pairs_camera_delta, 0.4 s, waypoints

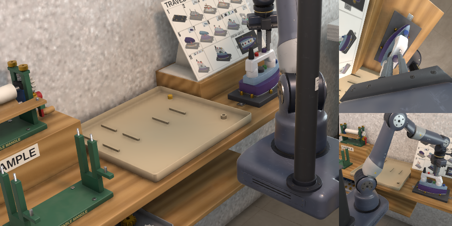R 331 -231 1982, 8 90 43, 100 -9 1, 17. Base. Camera 850, -8 -90 -44

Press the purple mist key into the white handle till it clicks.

position x=+1 y=+14 z=+6 rotation rx=-0.1 ry=+0.0 rz=+0.0 grip=-8 | base forward=+0 left=+0 turn_left=+0.0
